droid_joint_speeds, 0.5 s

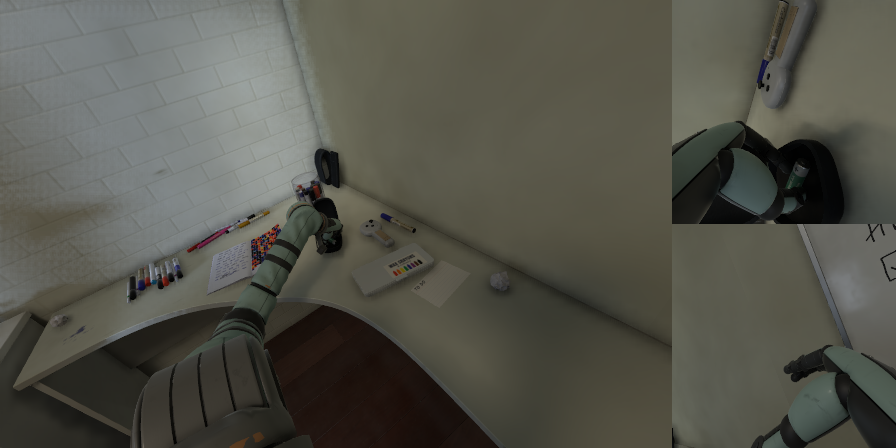R joints 48 48 -1 139 -135 62 -111, 461 -75 335, 3 97 -24, 96 4 28, 81, tips 13 -10 103, 18 89 104, 3 90 105. L joints 5 51 42 88 60 -79 -5, 407 713 18, -8 45 -89, -99 -14 2, 9, tips 13 -25 104, 13 -55 105, 5 -36 57. Torso joints 133. Camera 188 81 507, 31 78 -55, 83 -50 -24

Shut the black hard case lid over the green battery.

[0.00, 0.00, 0.00, 0.00, 0.00, 0.00, 0.00, 0.00, 0.000, 0.000, 0.000, 0.000, 0.000, 0.000, 0.000, 0.000, 0.000, 0.02, 0.03, 0.24, 0.17, -0.03, -0.12, 0.34, 0.64, 0.000, 0.027, 0.002, -0.002, -0.026, 0.002, 0.000, 0.000, 0.007, 0.000]
